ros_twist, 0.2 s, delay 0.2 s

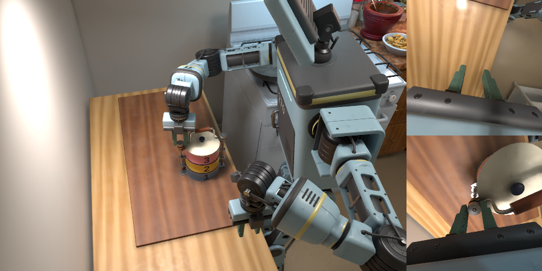R 458 1 188, 1 1 -100, -100 7 -1, 26. L 274 422 261, -1 0 -100, -99 -17 1, 35. Base. Camera 427 924 1097, -4 -72 -69, -100 5 0

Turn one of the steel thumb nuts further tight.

right_twist: {linear: {x: -0.003, y: 0.000, z: 0.002}, angular: {x: 0.00, y: 0.00, z: -0.02}}
right_gripper: {position: 0.041}
left_twist: {linear: {x: 0.000, y: 0.000, z: 0.000}, angular: {x: 0.00, y: 0.00, z: 0.00}}
left_gripper: {position: 0.035}
cmd_vel: {linear: {x: 0.000, y: 0.000}, angular: {z: 0.00}}
